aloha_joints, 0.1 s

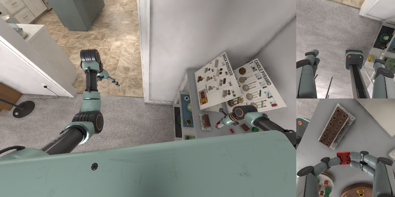R joints -30 60 90 60 -59 61, 281 -543 74, 0 0 -100, 49 -87 0, 20, tips 0 -20 129, 12 17 131, -12 17 131. L joints 34 -1 79 -1 -113 90, 577 227 247, 0 0 -100, 0 -100 0, 126, tips 0 75 145, 12 -74 147, -12 -74 147. Torso joints 945. Base. Camera 118 -8 832, 49 -5 -87, -10 -99 0
[0.593, -0.025, 1.374, -0.022, -1.968, 1.578, 1.00, 0.000, 0.075, 0.145, 0.012, -0.074, 0.147, -0.012, -0.074, 0.147, -0.528, 1.042, 1.565, 1.043, -1.035, 1.057, 0.16, 0.000, -0.020, 0.129, 0.012, 0.017, 0.131, -0.012, 0.017, 0.131, 0.945, 0.000, 0.000, 0.000]

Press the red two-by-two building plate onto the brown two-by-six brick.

[0.593, -0.025, 1.374, -0.022, -1.967, 1.578, 1.00, 0.000, 0.075, 0.145, 0.012, -0.074, 0.147, -0.012, -0.074, 0.147, -0.489, 1.001, 1.621, 0.977, -1.110, 1.362, 0.04, 0.000, -0.011, 0.125, 0.012, 0.009, 0.127, -0.012, 0.007, 0.126, 0.945, 0.000, 0.000, 0.000]
